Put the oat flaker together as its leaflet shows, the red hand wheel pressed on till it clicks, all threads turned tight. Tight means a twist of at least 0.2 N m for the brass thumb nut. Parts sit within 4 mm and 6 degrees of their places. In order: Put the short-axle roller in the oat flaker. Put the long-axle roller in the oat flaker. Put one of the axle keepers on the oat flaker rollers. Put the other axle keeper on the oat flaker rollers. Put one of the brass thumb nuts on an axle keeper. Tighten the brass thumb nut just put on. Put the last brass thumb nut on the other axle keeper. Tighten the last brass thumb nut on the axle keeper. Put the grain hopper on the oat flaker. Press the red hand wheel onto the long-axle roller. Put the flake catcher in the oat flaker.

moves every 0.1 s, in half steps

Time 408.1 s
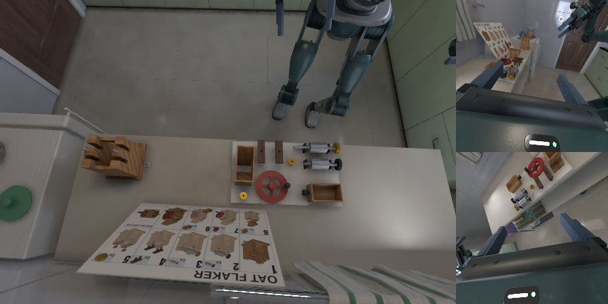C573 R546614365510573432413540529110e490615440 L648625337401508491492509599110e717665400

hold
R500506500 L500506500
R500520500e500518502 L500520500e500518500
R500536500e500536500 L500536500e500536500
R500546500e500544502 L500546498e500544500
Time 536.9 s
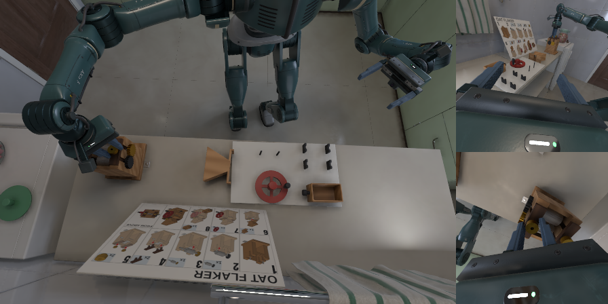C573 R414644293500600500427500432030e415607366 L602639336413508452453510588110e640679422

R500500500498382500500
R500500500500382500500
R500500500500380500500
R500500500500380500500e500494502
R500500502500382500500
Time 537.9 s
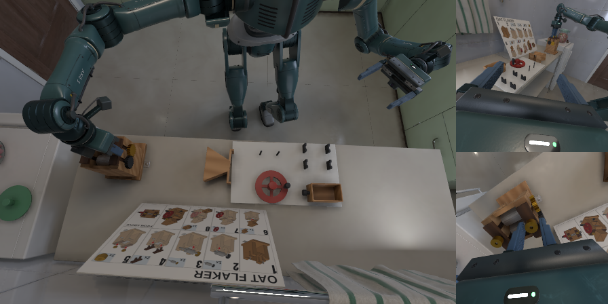C573 R414644293500600499596500470030e415607367 L602639336413507452453509588110e639679422

hold
hold
R500500500500552500488
R500500500502602500500
R500500500502618500500e502492500
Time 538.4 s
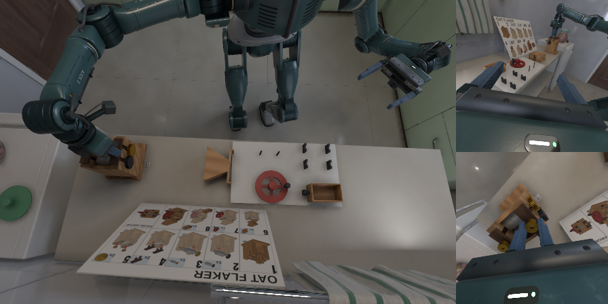C573 R414644294500600500579500439023e415608366 L602639336413508452453510588110e639679422

R502500498500618500500
R502500498500618500500
R502500498500618500493
R502500498500620500504
R502500498500620500500
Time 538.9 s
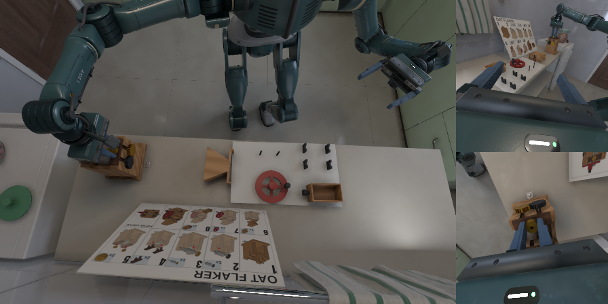C573 R414644294500600500480500402022e415607367 L602639336413508452453510588110e640679422

R502500498500618500500
R502500498502618500500
R502500498502620500500
R502500496500620500500e500494502
R502500496500618500500
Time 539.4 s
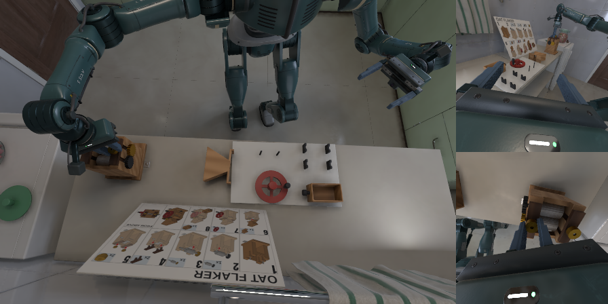C573 R414644294500600500403500476022e415607367 L602639336413507452453510588110e639679422

R502500496500618500500
R502500496500620500500
R502500496500620500500
R500500496500620500500
R500500498500618500500
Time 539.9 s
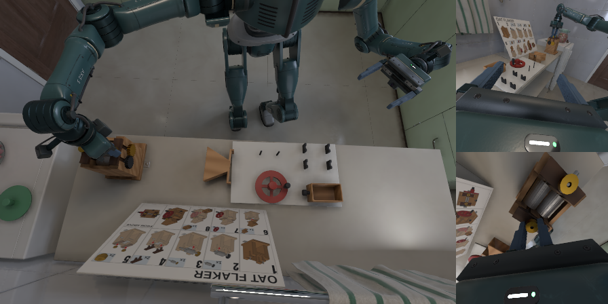C573 R414644294500600500436500577022e415608367 L602639336413507452453510588110e639678422

R500500498502618500500
R500500498502620500500e502494498
R500500498500620500500
R500500498500620500500
R500500498502618500500
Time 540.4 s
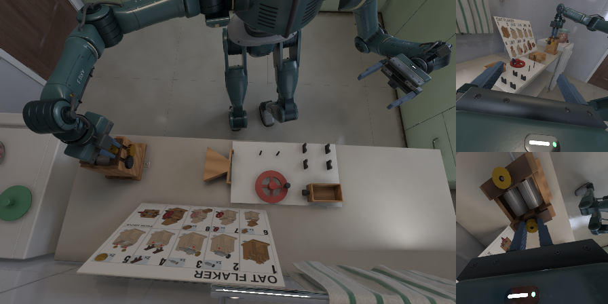C573 R414644294500600499542501591022e415607367 L602639336413507452453509588110e639679422

R500500498502602500510
R500500498500520500500
R500500500500432500500
R500500500500388500500e502492500
R500500500500380500500
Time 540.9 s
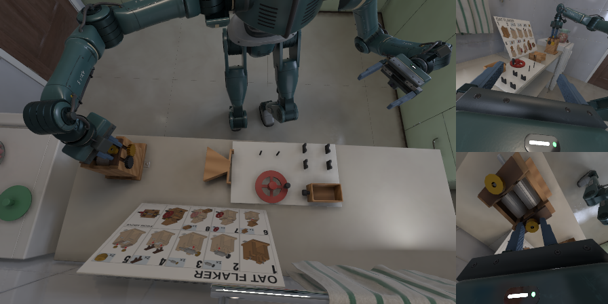C573 R414644293500600500537500593032e415607366 L602639336413508452453509588110e640679422

R500498500498380500500
R500498500498380500500
R500500500500382500497
R500500500500382500500
R500500500500380500500
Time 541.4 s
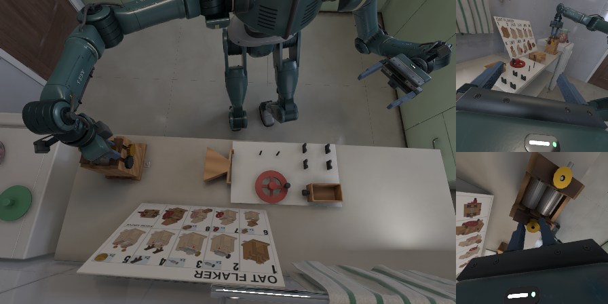C573 R414644293500600500432500573029e415607366 L602639336413508452453510588110e640679422

R500500502500380500500
R500500500498382500500e498496502
R500500500498382500500
R500502500500380500500
R500502500500380500500
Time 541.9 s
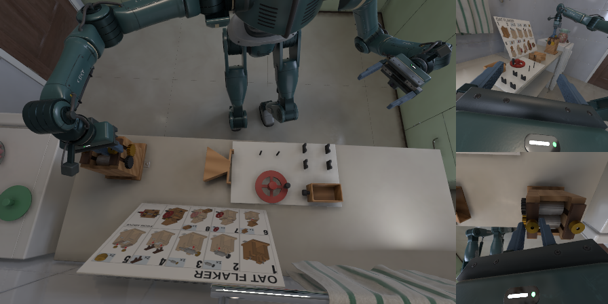C573 R414644293500600500405500470029e415607366 L602639336413508452453510588110e639679422

R500500500500382500500
R500500500498380500500
R500500500498380500500e500492502
R500500500500382500500
R500498500500382500500
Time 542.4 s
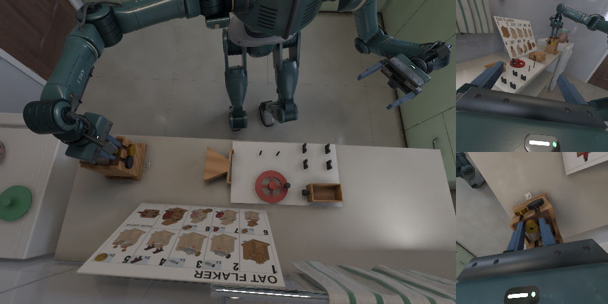C573 R414644293500600500485500401029e415607367 L602639336413508452453509588110e640679422

R500500500500380500500
R500500500500380500500
R500500500500382500500
R500500500500382500500
R500500500500390500500
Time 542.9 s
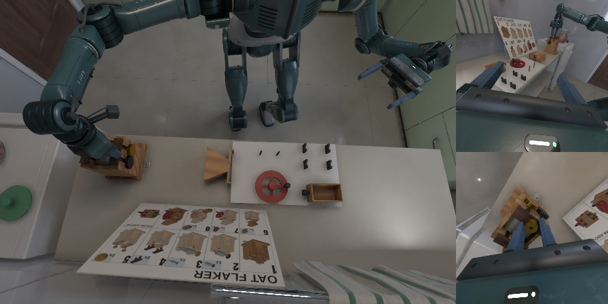C573 R414644293500600500583500444029e415607366 L602639336413508452453510588110e640679422

R500500500500430498500
hold
R500500500500496500500
hold
R500500500500500500482
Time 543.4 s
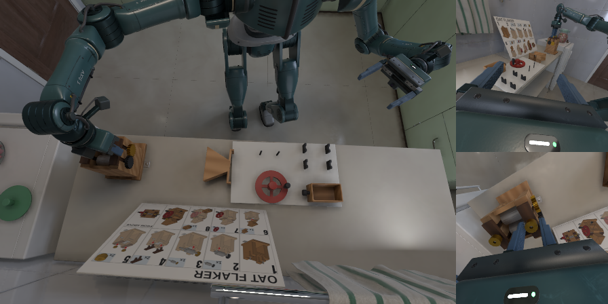C573 R414644293500600500596500472029e415608366 L602639336413508452453509588110e640679422

hold
hold
hold
R502500500500508500500
R502500500500546500500
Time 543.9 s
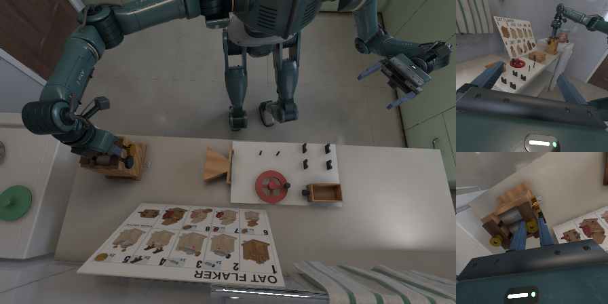C573 R414644293500600500595500470024e415608366 L602639336413508452453509588110e640679422

R502500500500586500500e498494502
R502500500500606500500
R502500500500610500500
R502500498502610500500
R504500498502610500500
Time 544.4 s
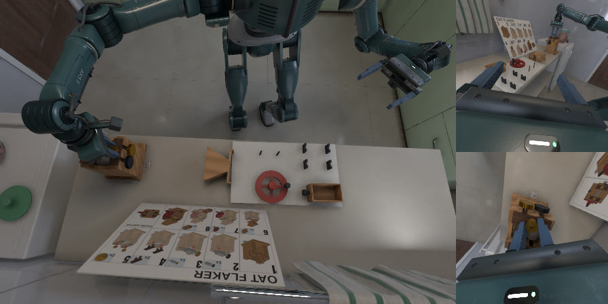C573 R414644294500600500533500406024e415607366 L602639336413508452453509588110e639678422

R504500498500608500500
R504500498500608500500
R502500498502610500500
R502500498502610500500e502494500
R502500496500610500500
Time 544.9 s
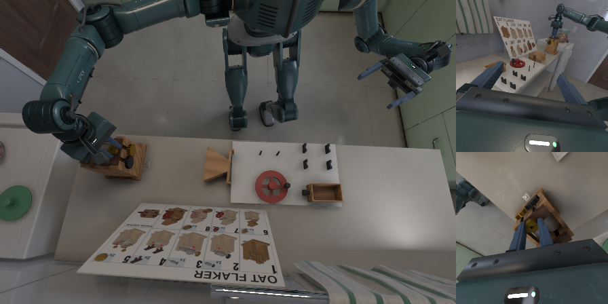C573 R414644294500600500437500422024e415607367 L602639336413508452453510588110e639679422

R502500496500608500500
R502500496500610500500
R502500496500610500500
R502500496500610500500
R502500496500610500500
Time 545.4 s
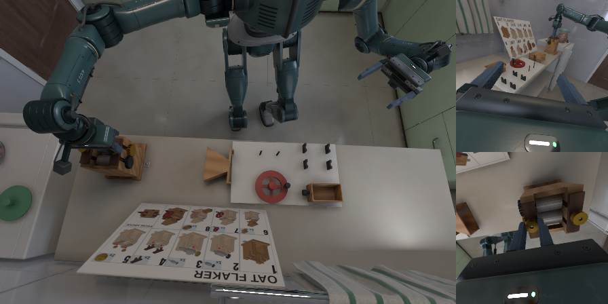C573 R414644294500600500401500513024e415608367 L602639336413507452453510588110e639679422

R502500496500610500500e502492498
R500500496500610500500
R500500496500610500500
R500500496500610500500
R500500496500610500500
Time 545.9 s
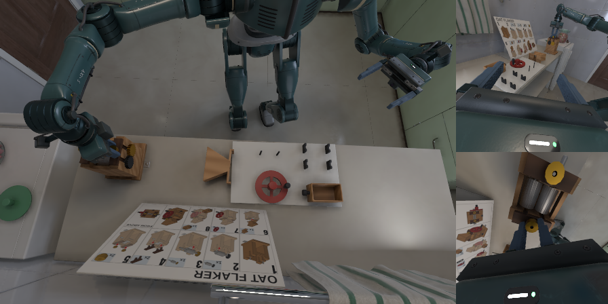C573 R414644294500600500460500592024e415607367 L602639336413507452453510587110e640679422

R500500496502610500500
R500500498502610498500
R500500498500610500500
R500500498500612500500
R500500498500604500500e500494500
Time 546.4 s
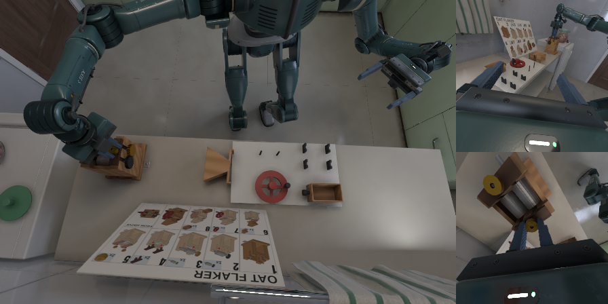C573 R414644293500600499558501582023e415608366 L602639336413508452453510587110e640679422

R498500500502578500500
R500500500500492500500
hold
hold
hold
hold
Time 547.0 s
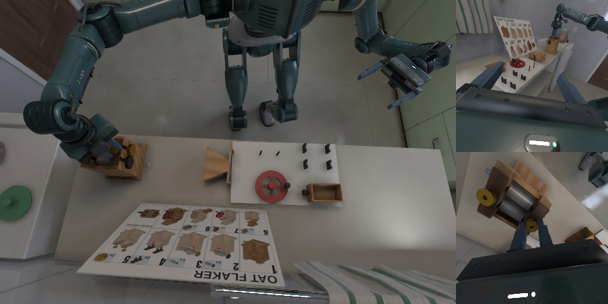C573 R414644293500600499570501572022e415607367 L602639336413508452453509588110e640679422

R500500500500512500500
R500500500500528500500
R500500500500538500500
R500500502500538500500
R500500502500526500500
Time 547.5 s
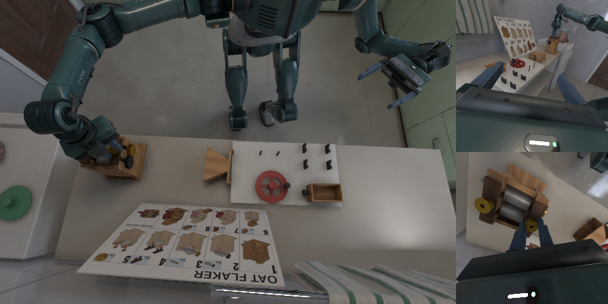C573 R414644293499600499583501556023e415607367 L602639336413508452453509588110e640679422

hold
hold
R502500500500502498512
hold
hold
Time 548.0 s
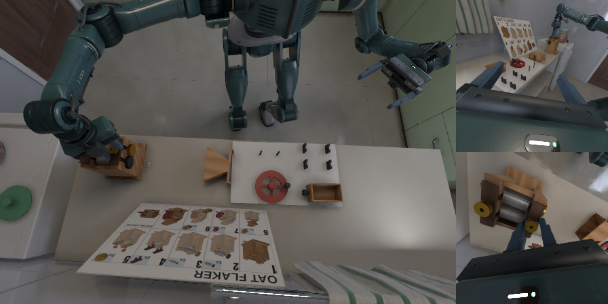C573 R414644293500600499585500552035e415607367 L602639336413508452453509588110e640679422

hold
R500498500
R500490500
R500478500
R502462500500492500500
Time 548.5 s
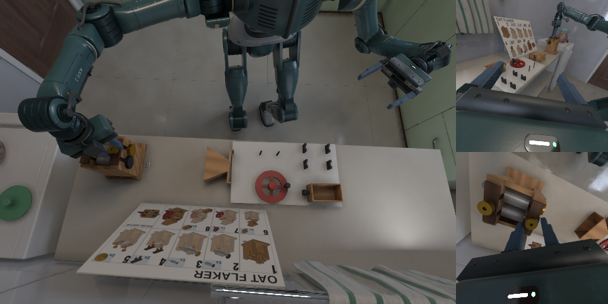C573 R414641293500600499585500552035e415607366 L602639336413508452453509588110e640679422

R508452499498480498500
R529470493493466491500
R549494487486452483500
R558514485480442480500
R560520486476436482500
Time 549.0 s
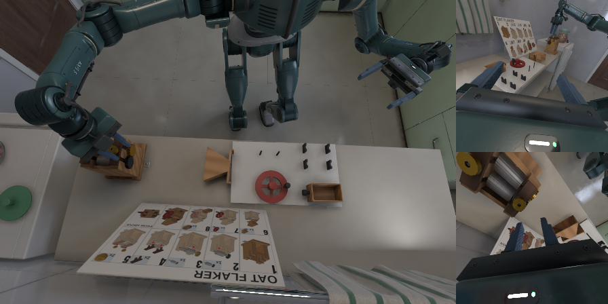C573 R425637290515598490556500583035e415607367 L602639336413508452453509588110e640679422

R560522486473430485500
R560522486469426487500
R560524486465424489500
R558522485459422492500
R557522489454420496500
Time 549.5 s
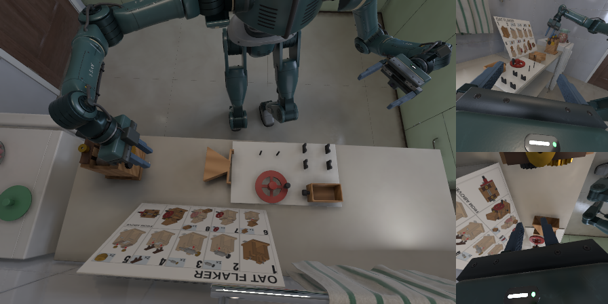C573 R442644286536590477489529595035e412611371 L602639336413508452453509588110e640679422

R555522493450420499500
R552522499446420501500
R548522503443422503500
R545524508439426506500
R543524514435428508496
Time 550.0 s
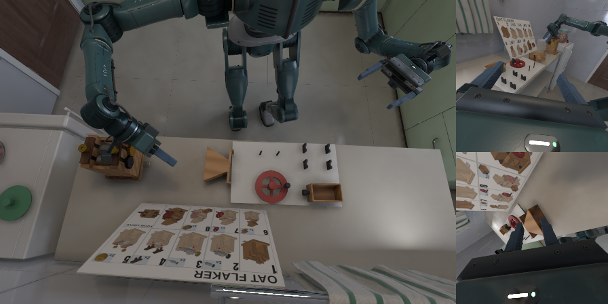C573 R455650287554577465434564538034e409615378 L602639336413508452453509588110e640679422

R538524522433432508500
R536526527431438510497
R531528535431444512500
R526526545431448512497
R521526550431454510500e491498553
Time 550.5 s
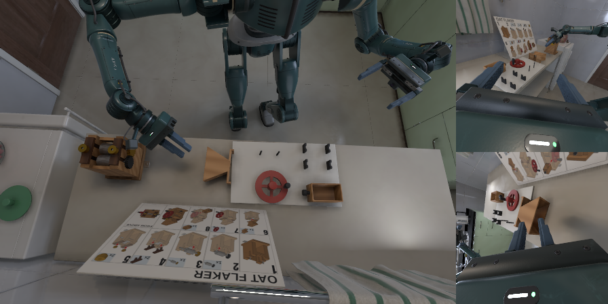C573 R464657297569557456428555457025e406615391 L602639336413508452453509588110e640679422

R517528552433460510497e493504554 Le502502496
R517534550439468508500e496510546 Le500498498
R518538546443472509500e499510536
R517550538449476509500e498512516 Le500500500
R516556524455480512500e502512496
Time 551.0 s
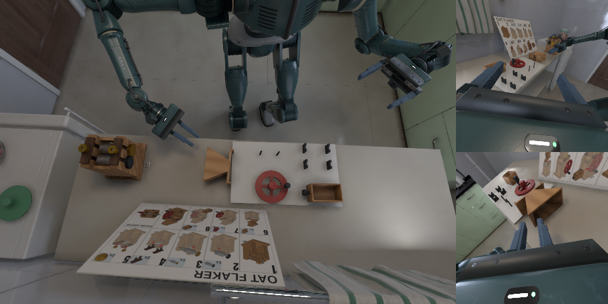C573 R469669309578538451442515420022e404618401 L602639336413507452453510588110e640680422

R511550509469486511500
R508540501487494505500
R504524498
hold
hold
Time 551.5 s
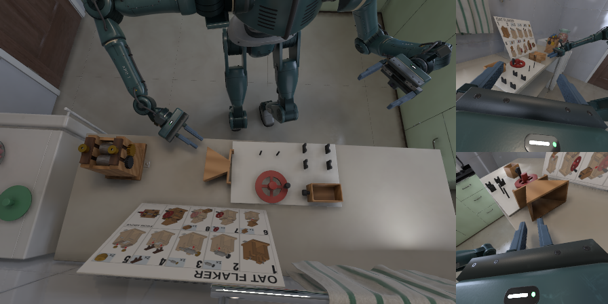C573 R470676309579536450445505417022e405619397 L602639336413508452453509588110e640679422

R515502491
R530506483
R538506476500502500500
R540506476
R538504476
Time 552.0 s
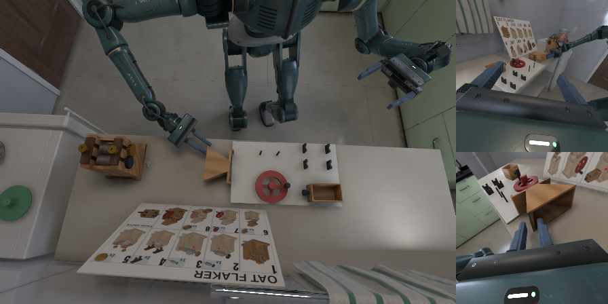C573 R479677304579536450444505417022e406619389 L602639336413508452453509588110e640679422

R532502479
R517500488
hold
R500500500
R500500500498500500478
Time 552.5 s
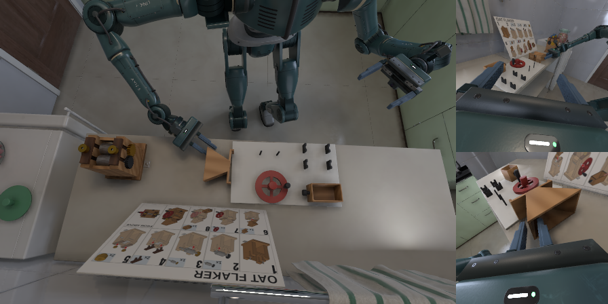C573 R482678301579536450444505417022e407619385 L602639336413508452453509588110e640679422

hold
hold
hold
hold
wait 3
R500484500
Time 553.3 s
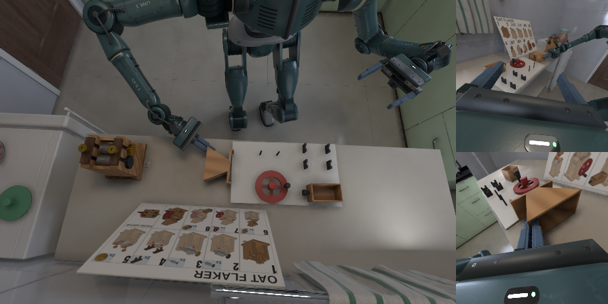C573 R482678301579535450445505417003e407619385 L602639336413507452453509588110e640679422

R498464500
R490436501
R478418502500498500500
R466410497501498506500
R457416486500498516500
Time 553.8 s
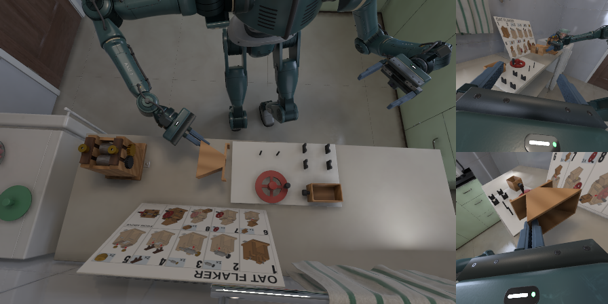C573 R478660301578537450445504417003e405618394 L602639336413507452453510588110e640679422

R456434476502498526500
R457450468501498532500
R459462462501500534500
R462468460503500536500
R465472463503498536500
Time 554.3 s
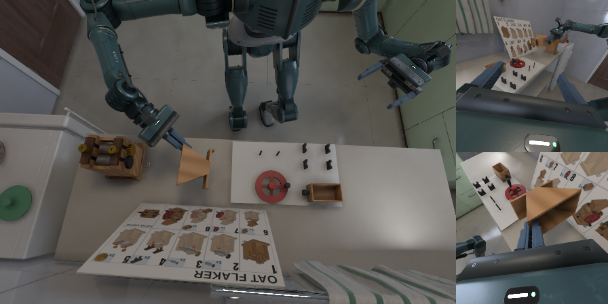C573 R466646293564560452447489416003e406616390 L602639336413507452453509587110e640679422

R465474467501498536500
R465474471501498534500
R466474477501498534500
R465474483501498536500
R465472491501498536500
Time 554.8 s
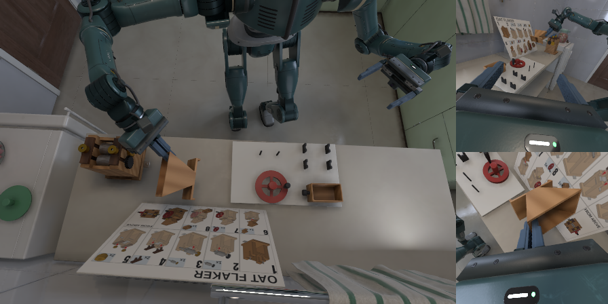C573 R456639285541579454455474415003e409613379 L602639336413508452453509588110e640679422

R466470497501498534500
R466472503501498534500
R465472511501498536500
R466470517503498536500e505478494
R467470525503498536500e502482498
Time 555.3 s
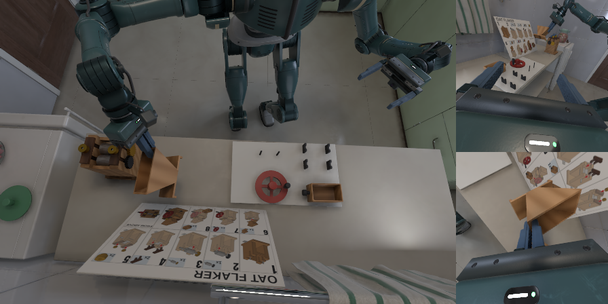C573 R447631287513589456467462413003e410608375 L602639336413508452453510588110e640679422

R467468531501498536500
R467470535501498534500
R466470537503498534500
R464468539503498536500
R460468540503498536500
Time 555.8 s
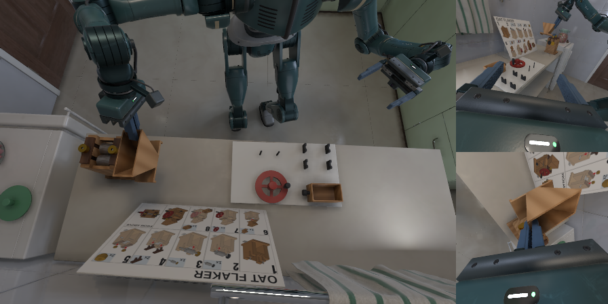C573 R437622297483589458483455412003e410607377 L602639336413507452453509588110e640679422

R444468539503498534500
R427474533505498531500
R410484520506498519500
R403496507505500507500
R411506502504500502500
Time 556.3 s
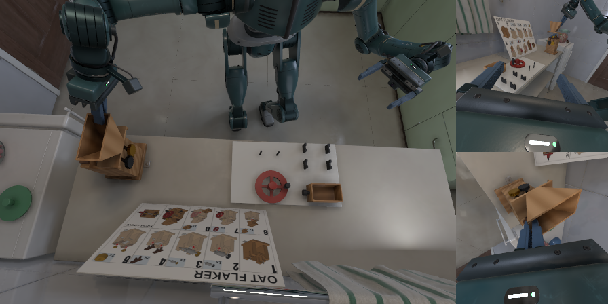C573 R416617304465585461494457410003e408609383 L602639336413507452453509588110e640679422

R426510499504500500500
R448516497504500500500
R466520499504500500500
R484514500
R496504500
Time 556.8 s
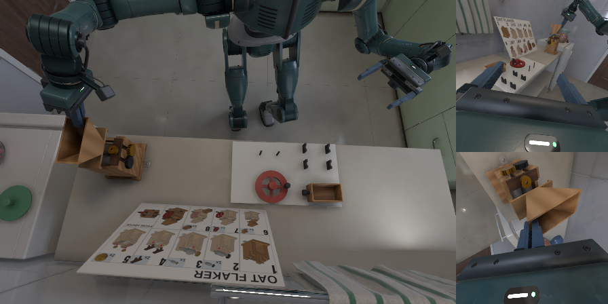C573 R403621304465587465494460408003e407612386 L602639336413508452453509588110e640679422

hold
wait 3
R500500500
R500504498500502500500
R500508498
R500510500
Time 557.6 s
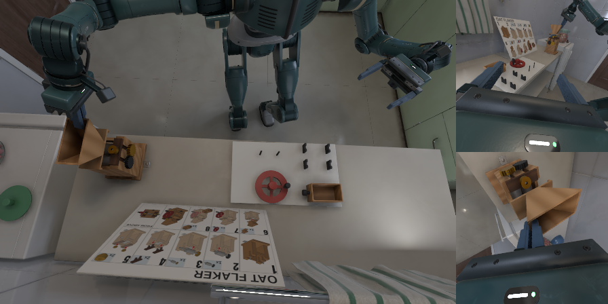C573 R403622303465587465493460408003e407612386 L602639336413508452453509588110e640679422

R500510502
R500510500500500498500
R500510498
R500512500
R500512500
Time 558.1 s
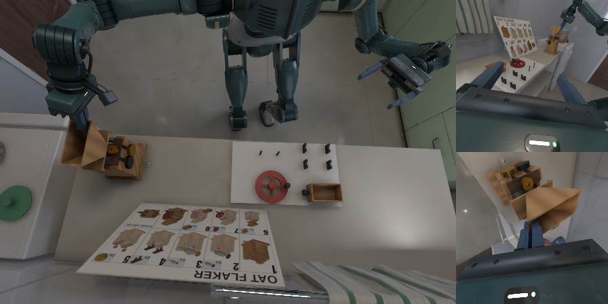C573 R403625304465587465493461408003e406612387 L602639336413508452453509588110e640679422

R500510500
R500510500
R500510500
R500510500
R500510500
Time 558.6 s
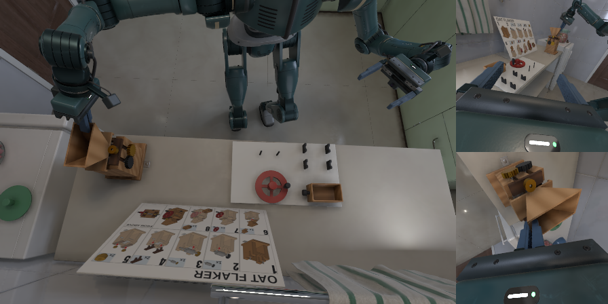C573 R403628303465587465493461408003e406613388 L602639336413508452453509588110e640679422

R500512502
R502512502
R502510500
R500510498
R500510500
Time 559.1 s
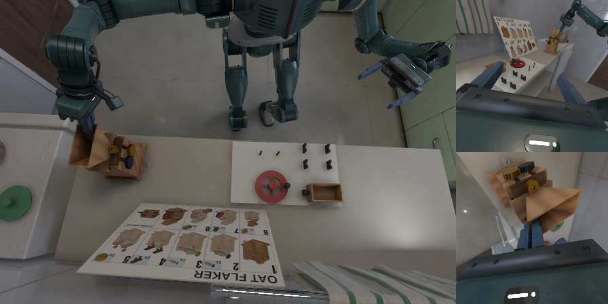C573 R403630304465587465493460408003e406614389 L602639336413507452453510588110e640679422

R500514500
R498502498
R498502498
hold
hold
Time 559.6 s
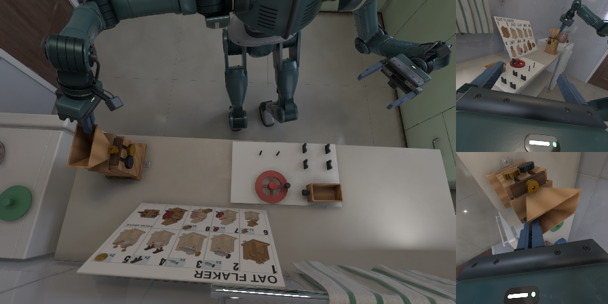C573 R403630304465587465493460408003e406614389 L602639336413507452453509588110e640679422

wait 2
R500500500
R500498500500498500500
hold
R498502500
R498506502
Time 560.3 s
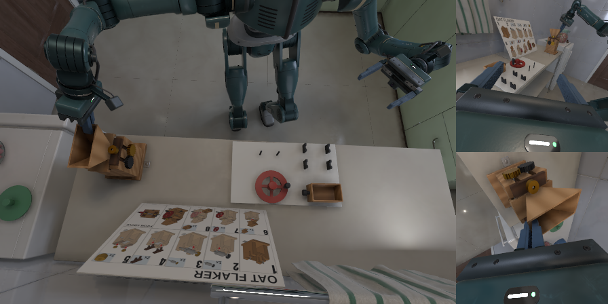C573 R403631304466587465494461408003e406614389 L602639336413508452453509588110e640679422

R500508502
R502508500
R500506500
R500506502
R500506504
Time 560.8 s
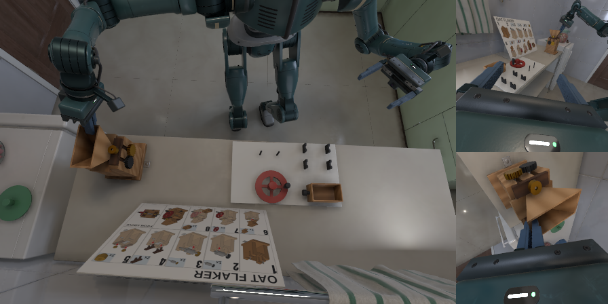C573 R403633304466587465494461408003e406614390 L602639336413508452453509588110e640679422

R500504504
R501504506
R501504506498500502500
R501506506496498502500
R499508506494498499500
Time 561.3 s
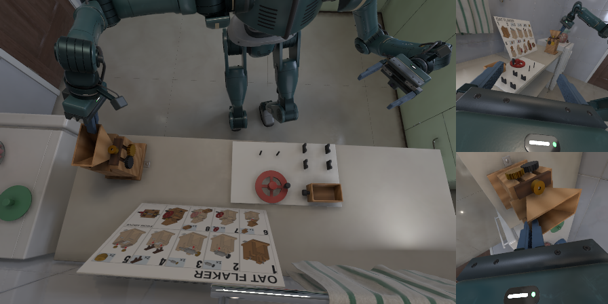C573 R403634305465586462495458410003e405616393 L602639336413508452453509588110e640679422

R499510506494500499500
R500510504496500500500
R502510502498500500500
R500510502498500500500
R500512500
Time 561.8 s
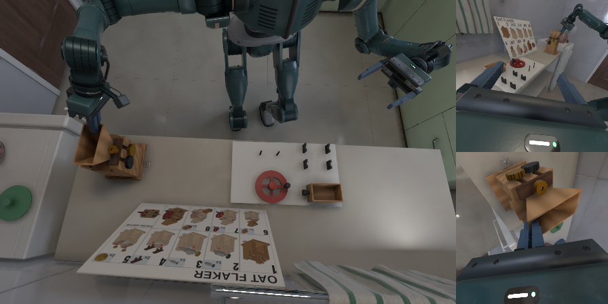C573 R403636306465584458495453412003e405617397 L602639336413507452453510588110e640679422

R500512498502500500500
R498502500500500500500
R500502500502500500500
hold
R500502500
